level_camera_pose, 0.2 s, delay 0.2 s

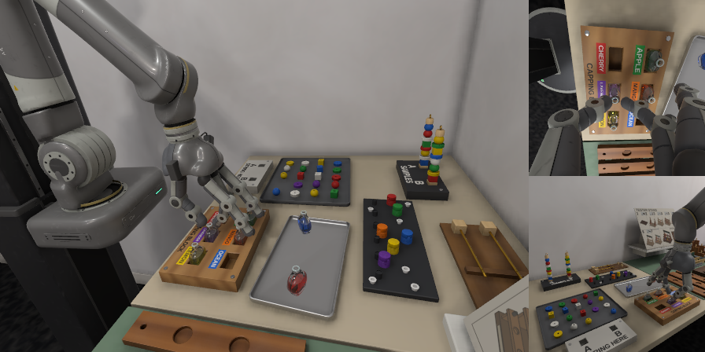R -152 318 495, 6 100 -1, 96 -7 -27, 13, tips 0 -20 175, 30 100 175, 0 17 178, -30 98 176. Base. Camera 391, -5 43 90, 99 11 0
R462579374506600499596493473013t500500500i500500500m500500500r500500500 B500500500

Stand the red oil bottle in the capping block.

R476574362506600498592494462020t500498500i500516489m500504500r500518489
